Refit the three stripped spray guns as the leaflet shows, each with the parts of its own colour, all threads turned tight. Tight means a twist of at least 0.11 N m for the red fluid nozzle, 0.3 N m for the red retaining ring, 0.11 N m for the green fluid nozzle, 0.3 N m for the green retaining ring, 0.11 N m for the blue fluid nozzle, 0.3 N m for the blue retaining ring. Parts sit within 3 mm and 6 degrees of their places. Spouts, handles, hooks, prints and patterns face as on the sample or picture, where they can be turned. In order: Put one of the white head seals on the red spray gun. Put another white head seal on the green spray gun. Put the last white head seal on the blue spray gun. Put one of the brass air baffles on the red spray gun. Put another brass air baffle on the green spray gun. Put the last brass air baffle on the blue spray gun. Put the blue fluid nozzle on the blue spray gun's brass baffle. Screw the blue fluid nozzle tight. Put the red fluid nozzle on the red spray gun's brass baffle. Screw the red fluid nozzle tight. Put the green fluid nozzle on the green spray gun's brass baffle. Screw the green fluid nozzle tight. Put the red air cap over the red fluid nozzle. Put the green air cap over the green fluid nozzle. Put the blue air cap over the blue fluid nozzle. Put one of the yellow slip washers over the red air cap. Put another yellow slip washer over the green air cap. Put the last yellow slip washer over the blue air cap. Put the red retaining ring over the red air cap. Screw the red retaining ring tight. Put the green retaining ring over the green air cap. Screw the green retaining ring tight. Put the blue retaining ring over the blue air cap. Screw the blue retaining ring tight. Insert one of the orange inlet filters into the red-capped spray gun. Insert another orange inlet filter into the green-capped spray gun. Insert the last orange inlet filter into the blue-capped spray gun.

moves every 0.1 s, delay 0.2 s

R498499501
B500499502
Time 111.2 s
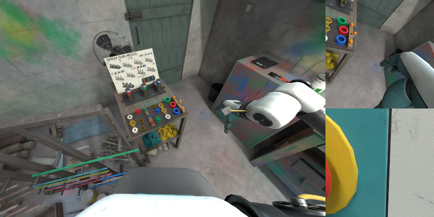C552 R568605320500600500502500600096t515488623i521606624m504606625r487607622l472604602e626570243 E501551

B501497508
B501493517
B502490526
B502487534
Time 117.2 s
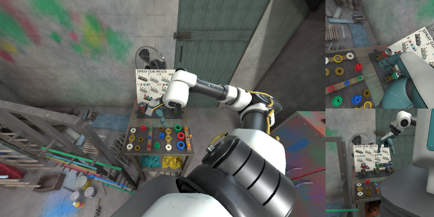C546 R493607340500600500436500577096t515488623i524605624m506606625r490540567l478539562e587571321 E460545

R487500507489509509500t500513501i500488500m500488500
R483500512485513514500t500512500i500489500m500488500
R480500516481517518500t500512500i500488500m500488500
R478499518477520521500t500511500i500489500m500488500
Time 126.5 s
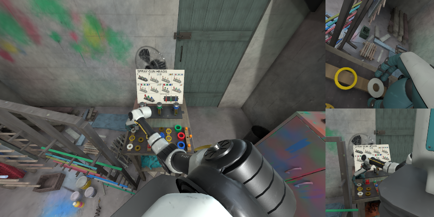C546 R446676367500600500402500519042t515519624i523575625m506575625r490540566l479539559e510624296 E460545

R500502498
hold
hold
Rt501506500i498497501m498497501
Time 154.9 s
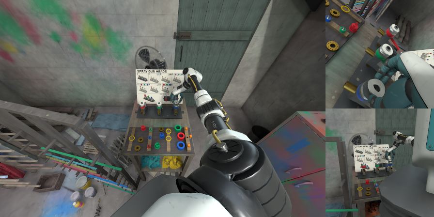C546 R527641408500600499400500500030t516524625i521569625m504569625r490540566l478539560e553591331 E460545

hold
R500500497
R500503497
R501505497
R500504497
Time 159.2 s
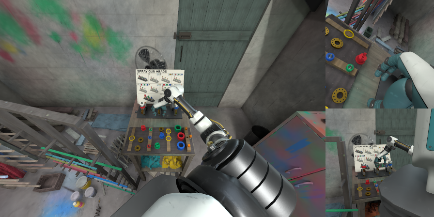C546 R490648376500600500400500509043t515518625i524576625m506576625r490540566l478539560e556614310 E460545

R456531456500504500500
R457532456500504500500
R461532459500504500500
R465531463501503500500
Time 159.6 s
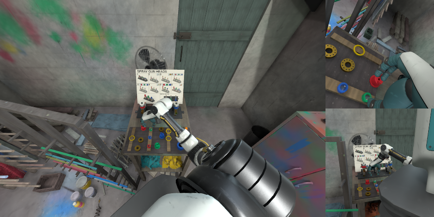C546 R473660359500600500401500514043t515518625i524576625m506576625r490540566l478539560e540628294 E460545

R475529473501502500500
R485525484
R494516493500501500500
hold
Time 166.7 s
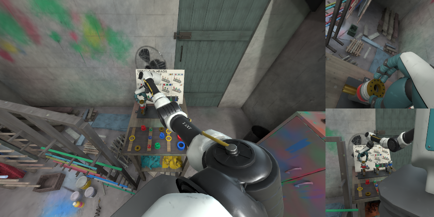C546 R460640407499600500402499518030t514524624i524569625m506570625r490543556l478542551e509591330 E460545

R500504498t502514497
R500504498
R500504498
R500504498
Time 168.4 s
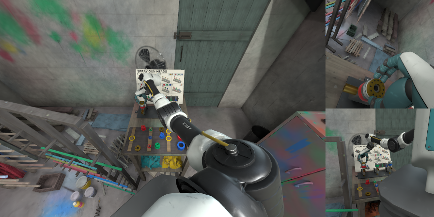C546 R460643408499600501402499518034t515521624i524570625m506571625r490543556l478542551e509592330 E460545

Rt500499500r500499502l500499501
Ri500501500r500498506l501498505
Rr500498504l500498504
Rr500499506l501499506
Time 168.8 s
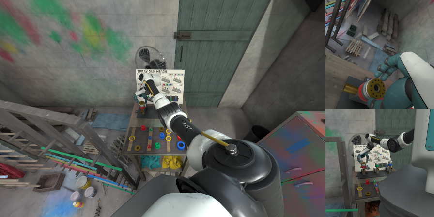C546 R460643408499600501402499518041t515518624i524574625m506575626r490542557l478541552e509592330 E460545

Rr500499505
Rr500499505l501500504
Rr500500502
R500496498r500500501
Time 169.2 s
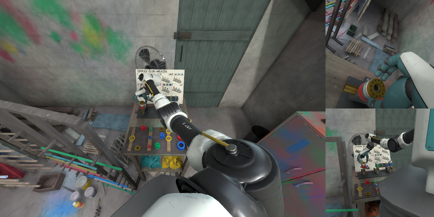C546 R460643408499600501402499518042t515518624i524575625m506575626r490540564l479539558e509592330 E460545

R500488497500498500500
R503480496500496500500
R515478487500490500500
R529483476500485500500
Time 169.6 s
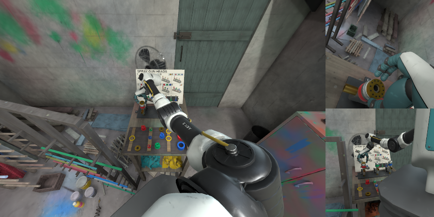C546 R460641407499600501401499516042t515518624i524575625m506575626r490540566l479539560e509591330 E460545

R541495466500483499500
R545506461500483499500
R543518459499484499500
R539525460499486500500
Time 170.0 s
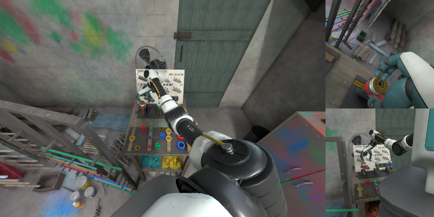C546 R472637399499600501400499498042t515518624i524575625m506575626r490540566l479539560e524602326 E460545

R535531461499488500500
R533535462499489499500
R530538463499490499500
R528541466499491500500
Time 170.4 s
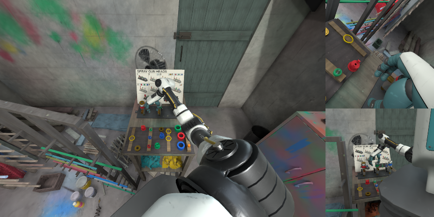C546 R486647384500600501402500480042t515518624i524575625m506575626r490540566l479539560e543611318 E460545

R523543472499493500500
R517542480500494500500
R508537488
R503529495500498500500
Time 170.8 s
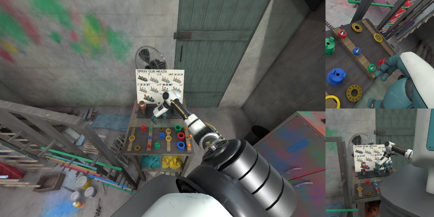C546 R497664372500600500405500469042t515518624i524575625m506575626r490540566l479539560e553615311 E460545

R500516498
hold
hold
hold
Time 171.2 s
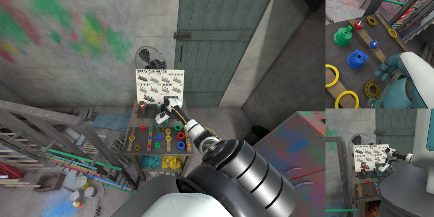C546 R498674370500600500406500467042t515518624i524575625m506575626r490540566l479539560e551617309 E460545

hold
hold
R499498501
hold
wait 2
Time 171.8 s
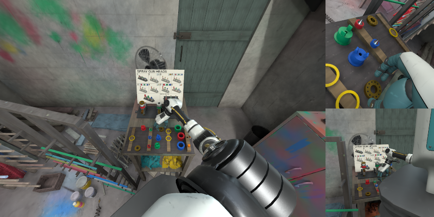C546 R498674371500600500406500467042t515518624i524575625m506575626r490540566l479539560e550617309 E460545

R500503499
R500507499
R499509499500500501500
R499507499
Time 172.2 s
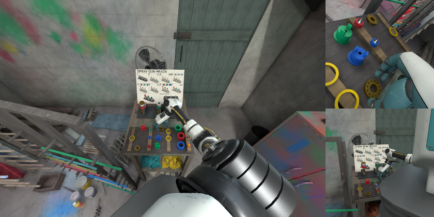C546 R498676371500600500406500467042t515518624i524575625m506575626r490540566l479539560e550617309 E460545

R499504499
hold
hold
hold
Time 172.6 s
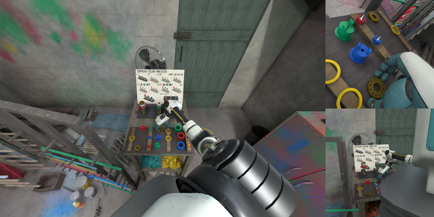C546 R498678371499600500406499467042t515518625i524575625m506575626r490540566l479539560e549618309 E460545

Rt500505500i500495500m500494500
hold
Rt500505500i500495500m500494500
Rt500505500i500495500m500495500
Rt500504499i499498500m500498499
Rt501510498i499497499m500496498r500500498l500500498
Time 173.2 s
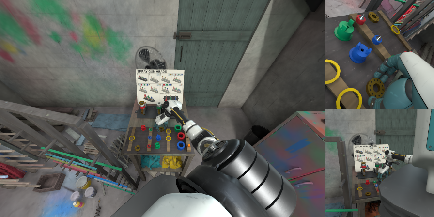C546 R498678371499600500406499467033t515521625i524570626m506570626r490540566l479539560e549618309 E460545

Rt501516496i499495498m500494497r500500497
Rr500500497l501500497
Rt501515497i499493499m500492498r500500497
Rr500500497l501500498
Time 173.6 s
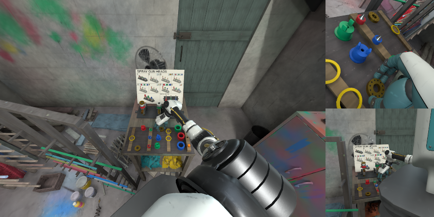C546 R498678371499600500406499467031t515523624i524569625m506569625r490540564l479539558e549618309 E460545

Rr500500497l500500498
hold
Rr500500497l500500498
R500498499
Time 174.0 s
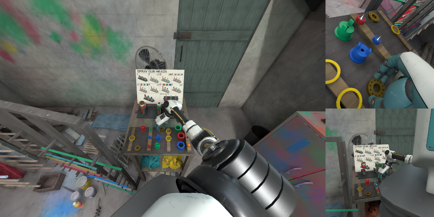C546 R498678371499600500406499467031t515523624i524569626m506569626r490540560l479540555e549618309 E460545

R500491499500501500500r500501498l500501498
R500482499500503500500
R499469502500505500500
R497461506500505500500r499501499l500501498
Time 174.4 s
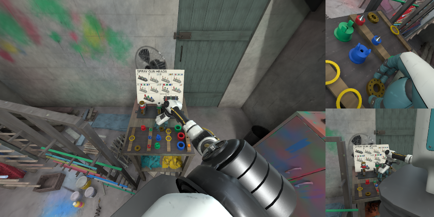C546 R498675371499600500405499468031t515523624i524569626m506569626r490541558l479540553e551617309 E460545

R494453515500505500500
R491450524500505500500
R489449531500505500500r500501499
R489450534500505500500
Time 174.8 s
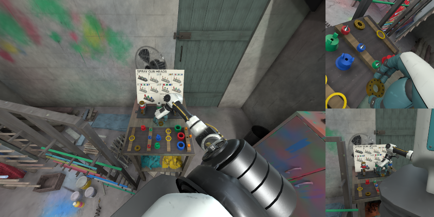C546 R496659377499600500403499475031t515523624i524569626m506569626r490541557l478541551e552613314 E460545

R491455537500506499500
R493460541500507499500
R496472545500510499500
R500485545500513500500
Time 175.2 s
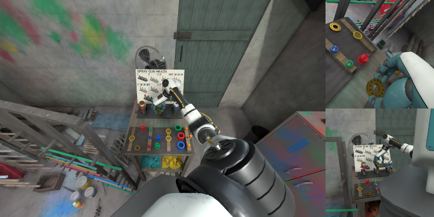C546 R493642391500600500402500483031t515523624i524569626m506569626r490542556l478541551e542604325 E460545

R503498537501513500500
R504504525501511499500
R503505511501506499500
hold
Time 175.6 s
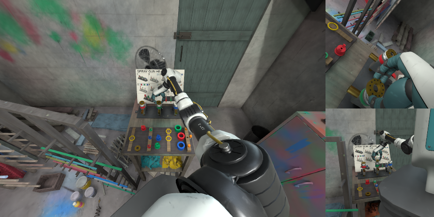C546 R493640406500600499400500498031t515523624i524569626m506569626r490542556l478541551e532595332 E460545

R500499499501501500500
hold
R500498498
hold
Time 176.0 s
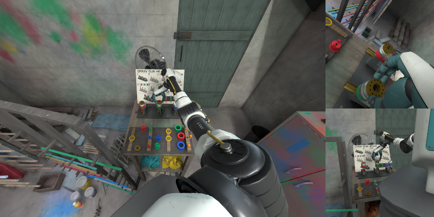C546 R493640408500600500400500501031t515523624i524569626m506569626r490542556l478541551e531594332 E460545

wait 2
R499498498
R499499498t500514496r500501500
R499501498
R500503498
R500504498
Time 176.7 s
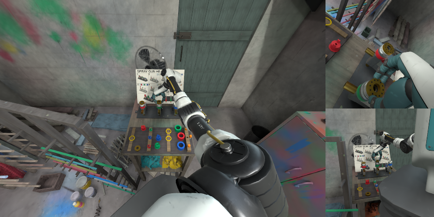C546 R493641408500600500400500501031t515523624i524569626m506569626r490543556l478541551e531594332 E460545

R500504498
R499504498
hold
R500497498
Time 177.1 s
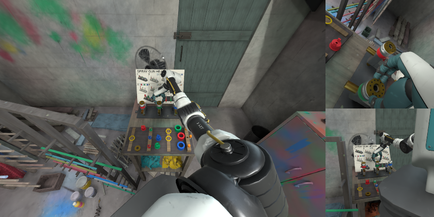C546 R493643408500600500400500501031t515523624i524569626m506569626r490543556l478541551e531594332 E460545

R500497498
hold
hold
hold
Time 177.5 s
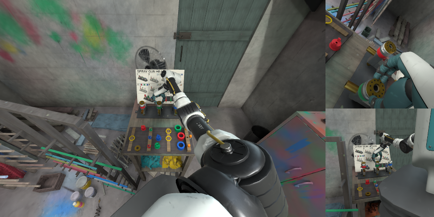C546 R493643408500600500400500501030t515523624i524569626m506569625r490543556l478541551e531594332 E460545

hold
Rt500512498i500495499m499494498
Rt500504499i500498499m500498499
Rt500499500i500501500m500501500
Rt500497500i499503500m501503500
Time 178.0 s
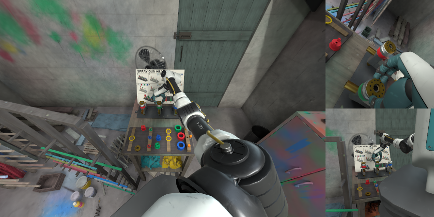C546 R493643408500600500400500501031t515523624i524569625m506569625r490543556l478541551e531594332 E460545

Rt500496500i499505500m500505500
Ri500504500
Rt500499500i500504500m500504500r500499502l500499501
Rm500502500l500499503
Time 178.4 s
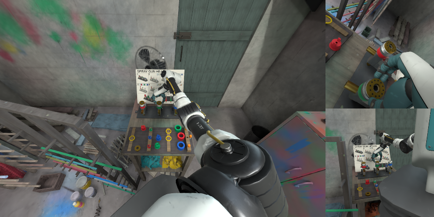C546 R493643408500600500400500501040t515519624i523573625m506574625r490543556l478541551e531594332 E460545

Ri500501500r500498506l501498506
Rr500499504
hold
Rr500500502l500500503
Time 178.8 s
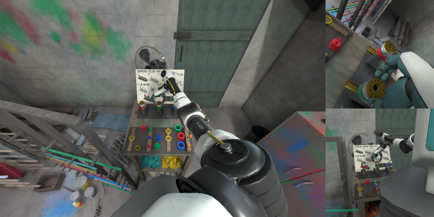C546 R493643408500600500400500501042t515519624i523575625m506576626r490541561l479539556e531594332 E460545

Rl500500502
Rr500500502l500500502
Rr500500502
Rr500500502
R500498497
Rr500499501
hold
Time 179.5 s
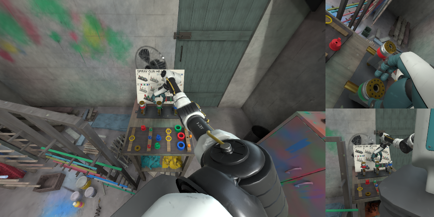C546 R493643408500600500400500501042t515519624i523575625m506576626r490541565l478539559e531594332 E460545

hold
R499488497500499500500
R497480493500498500500
R490484479501495500500
R482498461500493500500
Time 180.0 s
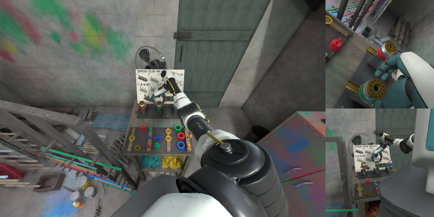C546 R493641407500600500400500500042t515519624i523575625m506576626r490540566l478539559e532595332 E460545

R475511449500491500500
R473518445500491500500
R472522444499491500500
R473524444499491500500
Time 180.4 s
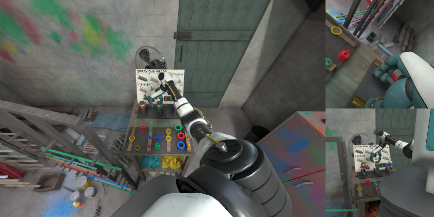C546 R486641393500600501400500491042t515519624i523575625m506576626r490540566l478539559e536607323 E460545

R473525445499490500500
R474526445500490500500
R475526446500490501500
R476527445500489501500
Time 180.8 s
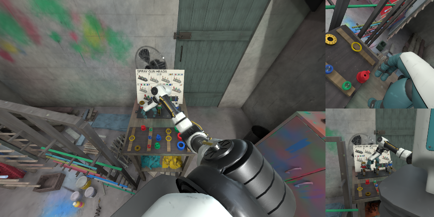C546 R476652372501600500402501478042t515519624i523575625m506576626r490540566l478539559e535619310 E460545

R477528445500489500500
R478528446500489500500
R479528449500489500500
R481525454499490500500
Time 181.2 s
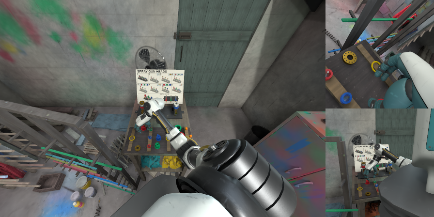C546 R467663351500600501407500464042t515519624i523575625m506576626r490540566l478539559e528628294 E460545

R484520463499492500500
R489515473500493500500
R494508486
hold
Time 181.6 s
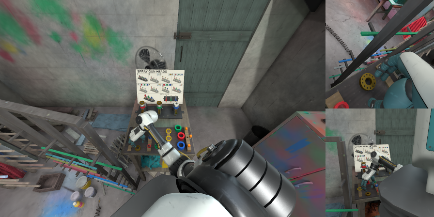C546 R460672335500600500412500453042t515519624i523575625m506576626r490540566l478539559e521632282 E460545

hold
hold
hold
hold
hold
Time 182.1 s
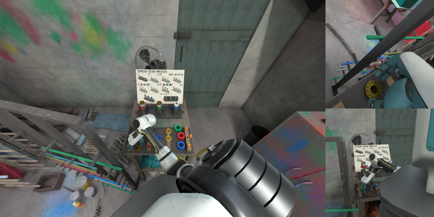C546 R459674333500600500413500451042t515519624i523575625m506576626r490540566l478539559e520632281 E460545

R499499500
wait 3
R500503500
R500508500
R500510500499500501500
R500508500
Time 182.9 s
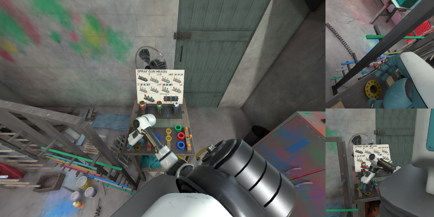C546 R459675333500600500413500451042t515519624i523575625m506576626r490540566l478539559e520632281 E460545

hold
R499500499
Rt500499501
hold
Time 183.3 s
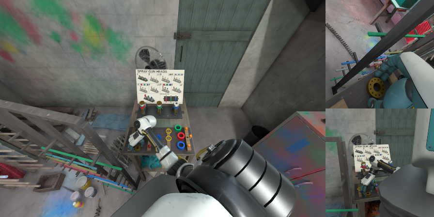C546 R459678333499600499413499451042t515519624i523575625m506575625r490540566l478539559e520632282 E460545

hold
Rt500505500i500495500m500495500
Rt500506500
Ri500495500m500495500
Rt500506500i500495500m500495500
Rt500507500i500495500
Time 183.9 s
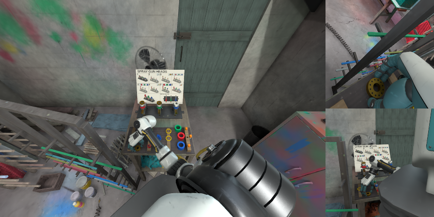C546 R459678333499600499413499451036t515520625i523571626m506571625r490540566l478539559e520632282 E460545

Rt500507498i500498499m500498499
Rt501513497i499497499m500496498r500500497l501501498
Rt501517495i499495498m500494497
Rt501515496i499494498r500500497l501500497
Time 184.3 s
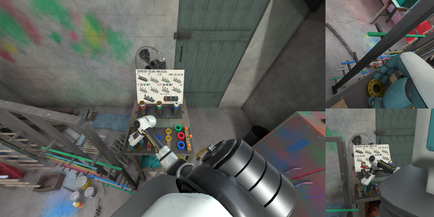C546 R459678333499600499413499451032t515522625i524569625m506569625r490540565l479539559e520632282 E460545

Rt501515497i499492499m500492498r500500497l500500498
Ri499492499r500500497l500500498
Rr500500497l500500498
hold
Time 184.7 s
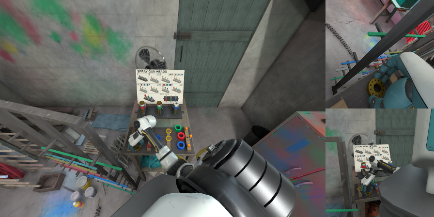C546 R459678333499600499413499451030t515523624i523568626m507569625r490540561l479540555e520632282 E460545

R500498499r500501497l500501498
R500491500500501500500
R502481502500502500500t501513497i500494498m499494498l500501498
R510473513500504500500t501511498i500495499m499495498r499501498l500501498
R520471524500506500500
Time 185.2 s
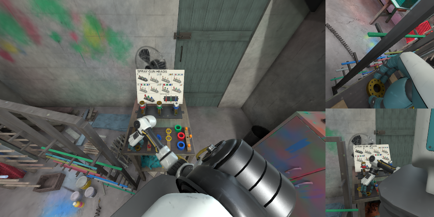C546 R459676333499600499413499451030t515523625i524568626m507569625r490541558l478541553e521632282 E460545

R531472537500507500500t501513497i499495499m500494498r500501499
R537472546500508500500t501514497i499494499m500493498r500502499
R541473551500509500500t501515496i499493498m500492497
R541475550500509500500
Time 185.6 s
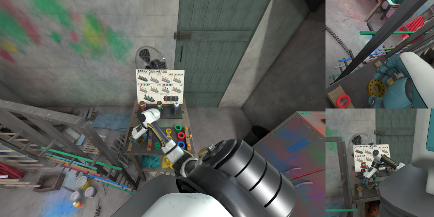C546 R468666344499600499409499458030t515523624i524568626m506569625r490542556l478542551e533628294 E460545

R541476549501509499500
R542475549501509499500
R544475549500509499500
R546475549500509500500
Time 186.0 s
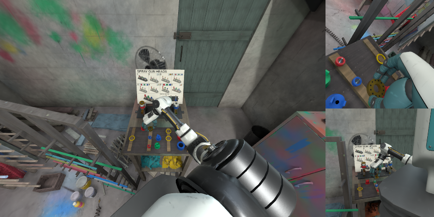C546 R483657364500600500405499470030t515523624i524568625m506569625r490543556l478542551e548618309 E460545

R546476547501508500500
R547476546501508500500
R547476544501508500500
R548476544500509499500
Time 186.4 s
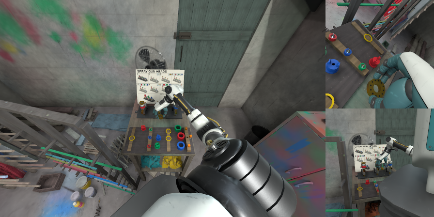C546 R501648383499600500402499481030t515523624i524568625m506569625r490543556l478542551e557605320 E460545

R547478542500508499500
R542482538500508499500
R531493527501508499500
R519502516501507499500
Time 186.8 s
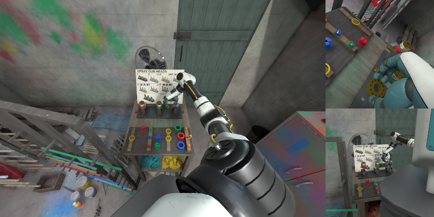C546 R520640401500600499400500492030t515523624i524568625m506569625r490543556l478542551e556593329 E460545

R509505506501505499500
hold
Rt501513497i498494498m501494498
Rt501511498i499495499m501495499
